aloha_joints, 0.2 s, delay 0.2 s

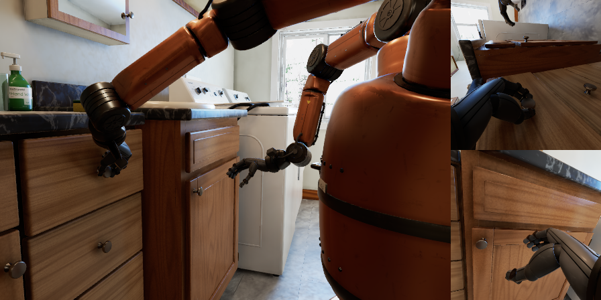R joints 58 74 7 100 133 62 -156, 467 -366 687, 61 40 -68, 73 -61 30, 61, tips 13 2 105, 18 77 106, 3 76 105, -10 77 102. L joints -25 99 -65 58 -53 -60 11, 677 3 761, 64 -6 -77, 8 100 -1, 12, tips 8 -29 104, 20 -56 105, 5 -51 106, -9 -34 53. Torso joints 113. Camera 193 585 909, 31 -94 -13, -95 -31 1
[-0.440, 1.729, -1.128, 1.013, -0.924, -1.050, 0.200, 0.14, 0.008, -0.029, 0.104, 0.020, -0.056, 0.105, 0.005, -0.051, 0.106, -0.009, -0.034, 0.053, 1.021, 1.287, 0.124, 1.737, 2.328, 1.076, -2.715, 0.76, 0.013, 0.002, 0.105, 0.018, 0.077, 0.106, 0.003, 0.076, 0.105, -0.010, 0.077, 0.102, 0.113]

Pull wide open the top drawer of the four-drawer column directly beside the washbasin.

[-0.664, 1.681, -1.080, 1.529, -0.768, -1.225, -0.063, 0.00, 0.014, -0.047, 0.097, 0.019, -0.046, 0.102, 0.004, -0.040, 0.101, -0.009, -0.034, 0.050, 1.021, 1.296, 0.120, 1.728, 2.324, 1.080, -2.712, 0.77, 0.013, 0.003, 0.105, 0.018, 0.077, 0.106, 0.003, 0.076, 0.105, -0.011, 0.078, 0.102, 0.117]
